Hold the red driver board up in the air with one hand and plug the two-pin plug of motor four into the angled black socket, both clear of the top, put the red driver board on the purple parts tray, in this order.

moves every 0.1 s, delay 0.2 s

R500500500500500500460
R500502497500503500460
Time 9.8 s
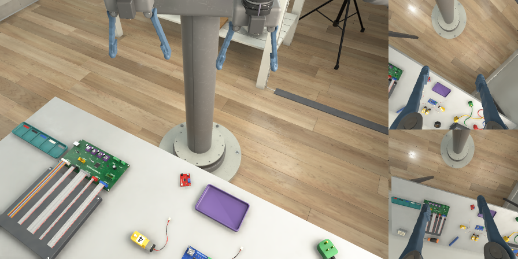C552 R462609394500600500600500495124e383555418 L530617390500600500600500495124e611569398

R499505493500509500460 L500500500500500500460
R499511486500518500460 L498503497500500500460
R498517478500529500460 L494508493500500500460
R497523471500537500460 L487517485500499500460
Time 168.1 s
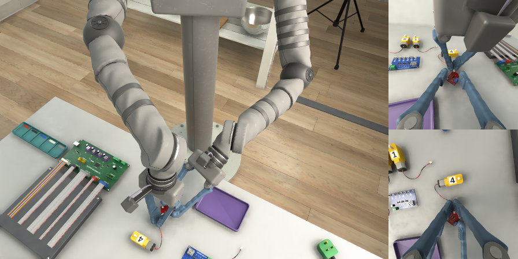C552 R472680312487597478414500551000e441598397 L480677319434546441434500575031e578649419

hold
R500499500
R500498500 L501500501
R500497500500501500500 L503500502
R500496500499503499500 L505499503499500500500
R500494499499506499500 L507498502498501500500
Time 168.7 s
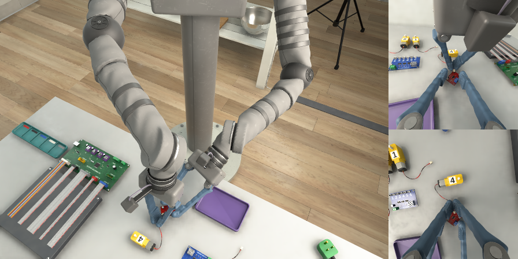C552 R472679312487597478414500551000e441597397 L480677319434546441434500575031e579649420

R500493499498510498500 L509496502497502499500
R501493499498515497500 L510494500495502498500
R501494499497518496500 L510493499494502498500
R501494499497520495500 L509493497494502498500
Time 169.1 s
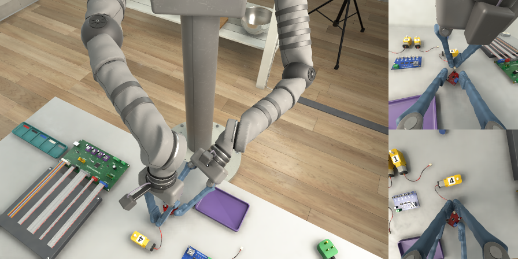C552 R472678311487597478417502556000e440597396 L482677320433545441434502575031e581649420

R501494499497520495500e499502501 L509494496494502498500
R501494499497520495500 L507493496494502498500
R500495499497520496500 L507493496494502498500
R500496499497520496500 L506492495494502498500
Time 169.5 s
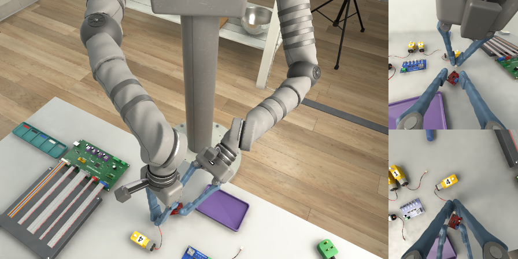C552 R473676311487597477432508573000e440596396 L485675319433543439436509576031e584648421

R501497499497520496500 L505492494493502498500
R501497499496520496500 L504493494493502497500
R501497499496520496500 L504493494494502497500
R501498499497520496500 L503494494495501498500
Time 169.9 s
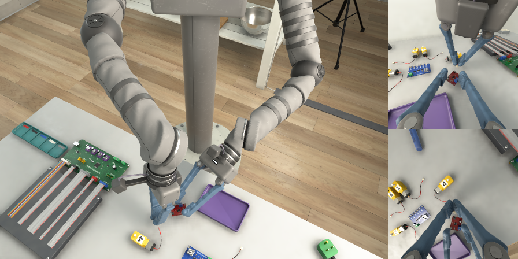C552 R473674311486596477454514588000e440597396 L487672317433540437438517577031e587647420

R500498499497518496500 L501495494495501498500
R501499500498514496500 L498496496
R501499500498510497500 L496497497
L495499499
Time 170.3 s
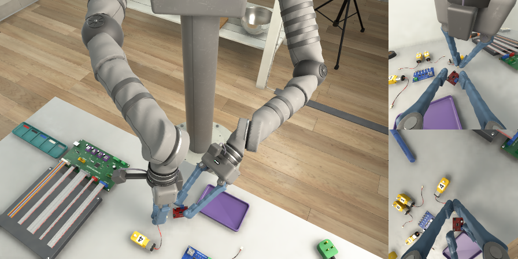C552 R473673310486596476476520595000e440597397 L488670315433537436440524577031e587646419

L496500499
hold
hold
hold
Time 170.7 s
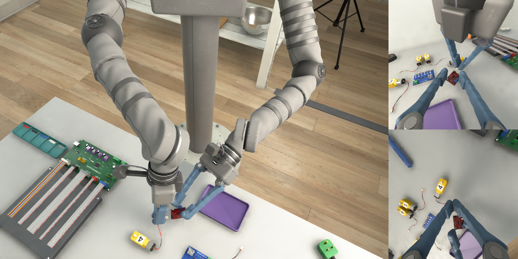C552 R474673310486596476483521596000e440597397 L487669315433537436441525577031e586646418

L499500500
hold
L498500499
L497500499
hold
L497500500
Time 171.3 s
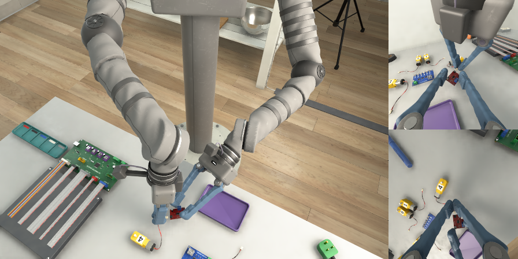C552 R474673310486596476482521596000e440597397 L486669315433537436440525576031e586646418

hold
hold
hold
L499500500
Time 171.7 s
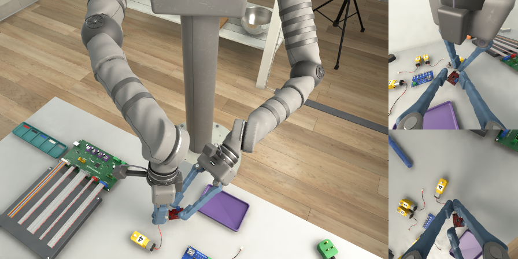C552 R473673310486596476482521596000e440597397 L485669314433537436440525576031e585646418

hold
hold
L499500501
L498500500
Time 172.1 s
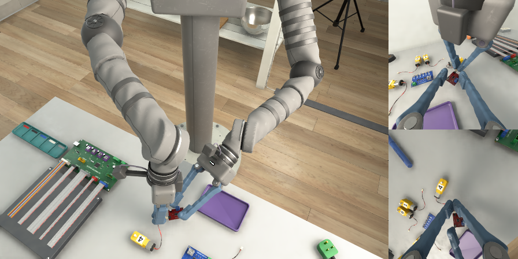C552 R473673310486596476482521596000e440597397 L485669314433537436440525576031e585646418

hold
L498500500
Le502497498
hold
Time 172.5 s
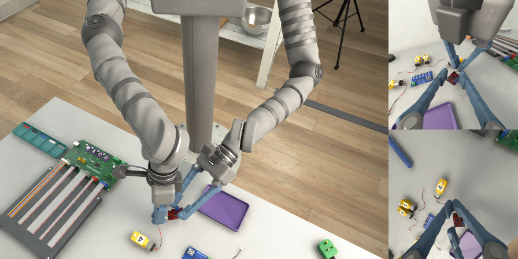C552 R473673310486596476482521596000e440597397 L485669314433537436440525576031e584646418

hold
hold
hold
L500500500
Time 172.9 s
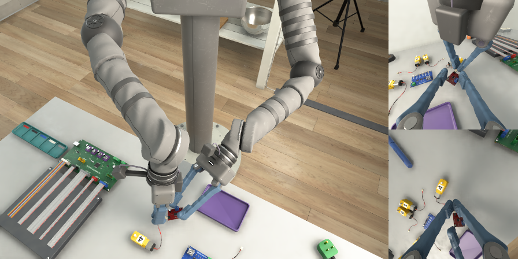C552 R473673310486596476482521596000e440597397 L485669314433537436440525576031e585646418

L501500500
L502500501
L503500501
L503500501
L503500500
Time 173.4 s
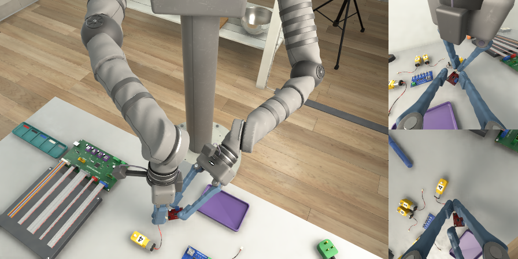C552 R474673310486596476482521596000e440597397 L485669314433537436440525576031e585645418

hold
hold
hold
R500500500500500498500 L501500500
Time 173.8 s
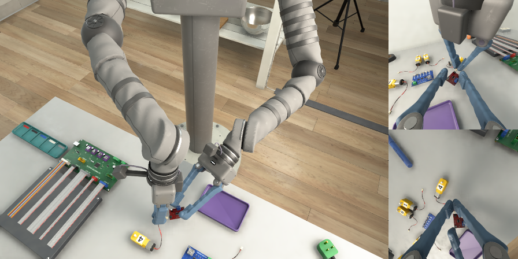C552 R474673310486596476482521596000e440597397 L486669315433537436441525577031e586645418

R500500500501500495500 L502500500499501500500
R500501500502499490500 L503499500499501501500
R500502500503499486500 L503499500
R501502500503498483500 L502498500499501501500
R501502500503498481500 L500498500499501501500
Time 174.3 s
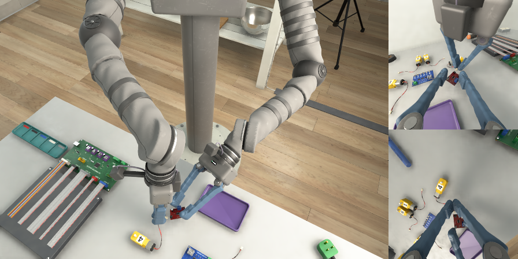C552 R474673310493597478483521596000e436598397 L487669315432536436441525577031e587645418

R502501500503498481500 L499498500499501501500
R501502499503498482500
R501501499503498485500 L499499499499501501500
R500501500502499489500 L498500499
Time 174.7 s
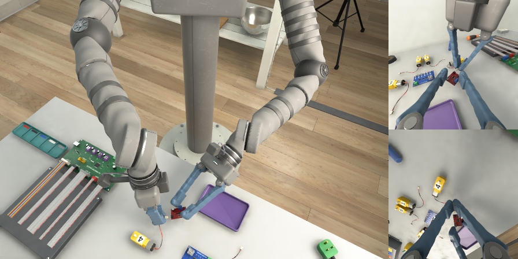C552 R474674311514597482486520597000e430601398 L487669315431535436441525577031e588644418

hold
L498500500
hold
hold
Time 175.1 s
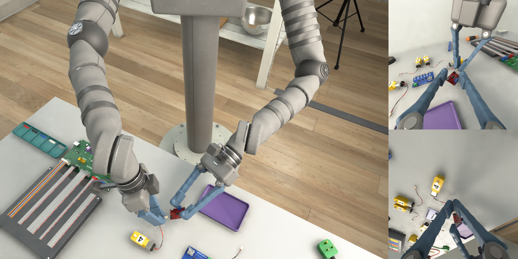C552 R474674310525595484487519597000e429602398 L486669315431534437442525577031e588644417

hold
L499499500502500500500
L499499500504499500500
hold
L498500500
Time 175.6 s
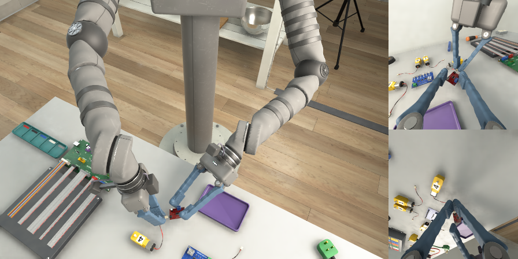C552 R474674310526595484487519597000e429602399 L486668314431535437442524578031e588644417

hold
L498500499
hold
L499500500
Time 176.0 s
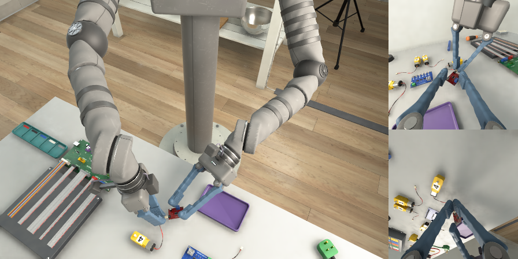C552 R474674310526595484487519597000e429602399 L485668314431536437441522578031e587644417

hold
hold
hold
hold
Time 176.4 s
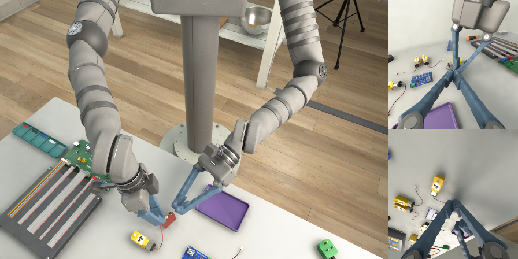C552 R474674310526595484487520597000e429602399 L485668314431536437441522578000e586644416

hold
hold
hold
hold
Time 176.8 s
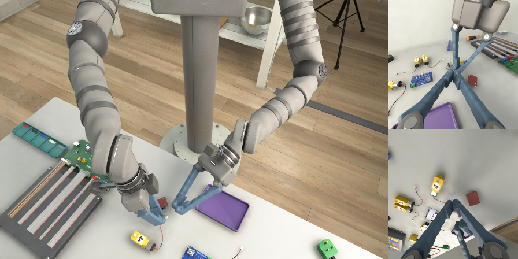C552 R474674310526595484487519597000e429602399 L485668314431536437441522578000e586644416

R500500500499498499500 L501500504
R499499499498496498500 L502500508500500500540
R498499498496493496500 L500501515502502501540
R497499497494490495500 L496503519505505502540
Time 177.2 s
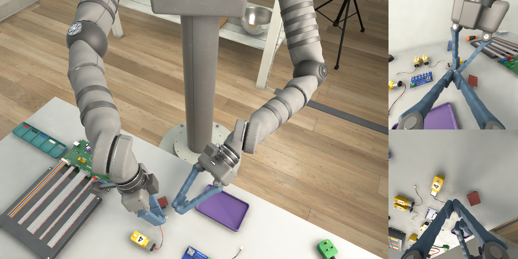C552 R474674310527595484485520597000e428602399 L485668316431536437441522578000e587644417

R496499497492488493500 L488506521509509503540
R496498496491486492500 L482507520512512504540
R495498496491486492500 L478508515513514505529
R496498496491487493500 L478508510512513505500
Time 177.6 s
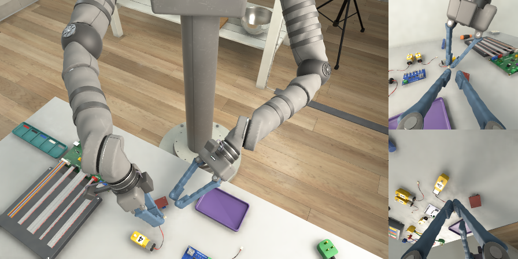C552 R473674310534592481476528593000e424604400 L483669321426538444446516582026e589643417

R497499498493490494500 L482507505509510504500
R498499498495493496500 L486505502506507502500
L492502501504504501500
R500500499499498499500
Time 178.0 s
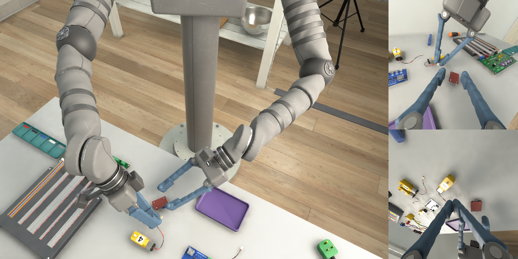C552 R472673308544587478466539586000e419607402 L476672324418540460457502590042e588637410

hold
L500500500500500500500
hold
hold
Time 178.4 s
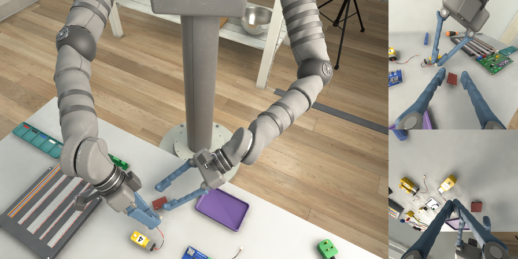C552 R472673308546586478464540584000e419608402 L475673324417541463459500591042e586637409

L498503500500500500496
L497505499
L496509499
L497512499
L498512499
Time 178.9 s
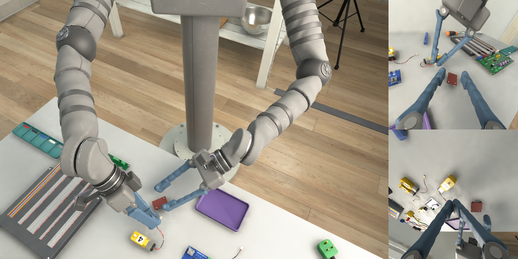C552 R472673308546586478464540584000e419608402 L474674324417541463459500591042e585637409

L499511499
L499507499
L500505500
hold
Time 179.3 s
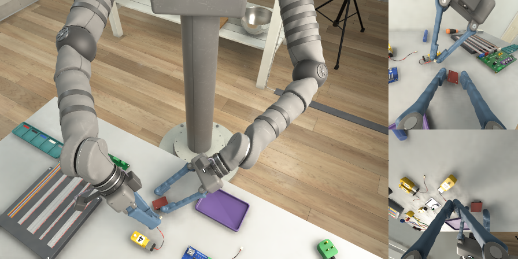C552 R472673308546586478464540584000e419608402 L473678324417541463459500591038e583639410

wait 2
L501502500500499500493
hold
L501502500500500500492
hold
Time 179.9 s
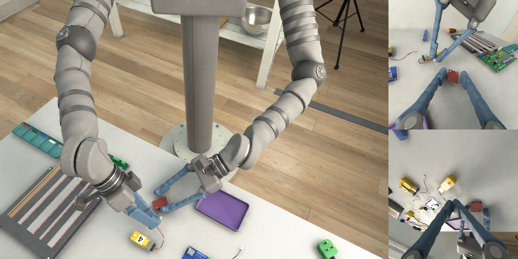C552 R472673308546586478464540584000e419608402 L473678324417540462459500591038e583639410

L500501500
hold
hold
L500501500500500500494
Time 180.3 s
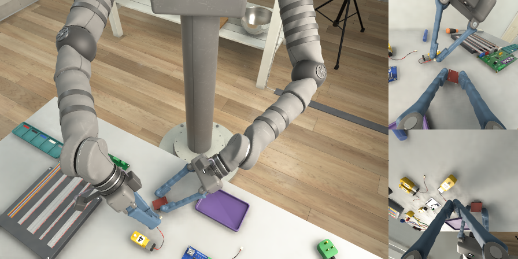C552 R472673308546586478464540584000e419608402 L473678324416540463459500591030e582639410

hold
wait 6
L500499500
L501496500
L503489501
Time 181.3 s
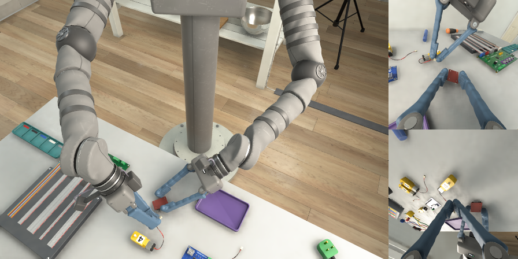C552 R472673308546586478464540584000e419608402 L473678324416540463459500591029e582639410

L506482502
L507481503
L507484504
hold
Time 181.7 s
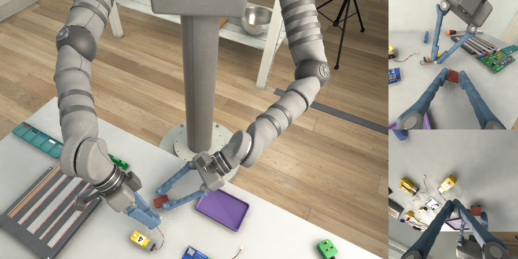C552 R472673308546586478464540584000e419608402 L475674325417540462459500591029e586637409

L502495502
hold
hold
L500500500
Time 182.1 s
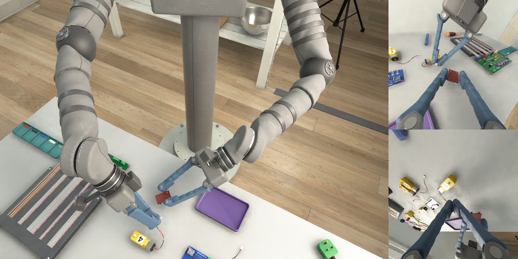C552 R472673308546586478464540584000e419608402 L476671325416540463459500591029e588636409

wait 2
L501500501502498496500
L504499503505496491500
L508497505509492484500
L513496507512489478500
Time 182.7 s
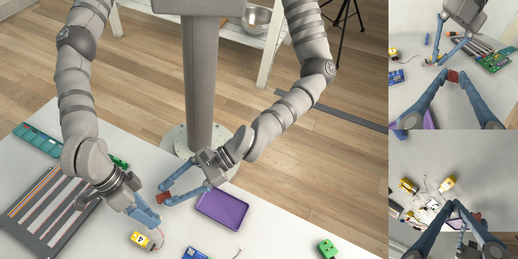C552 R472673308546586478464540584000e419608402 L476671326419544462458500591029e589635408

L516495507515485474500
L519495507517481472500
L519495507519478472500
L519496507520476473500
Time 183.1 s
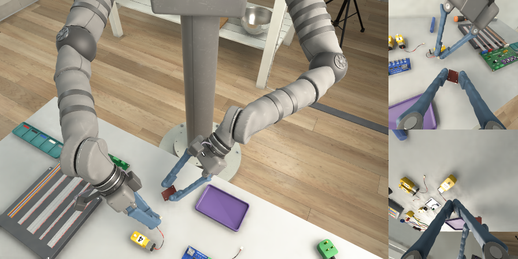C552 R472673308546586478464540584000e419608402 L480670328436566461447499585029e590627403

L519496507521475476500
L518497507522474478500
L517498507523472481500
L515499508524471483500
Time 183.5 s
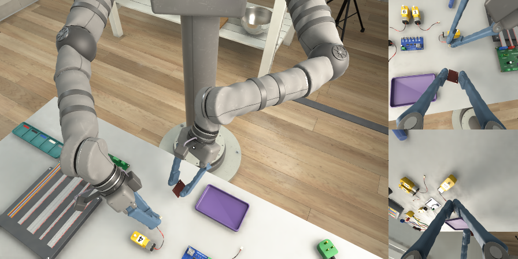C552 R472673308546586478464540584000e419608402 L487669331472590467423499563029e579611391

L514500508524470486500
L514500507523470489500
L513500505522469492500
L512501504522468494500
